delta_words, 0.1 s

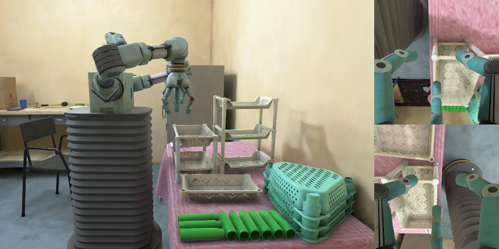R -36 129 1060, 0 100 0, -92 0 39, 70, tips 0 -43 146, 38 22 147, -37 21 147. L -66 129 1427, 0 100 1, 80 0 60, 70, tips 0 43 147, 37 -22 147, -38 -21 147. Base. Camera 459, 0 17 98, 100 -1 0

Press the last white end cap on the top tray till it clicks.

done
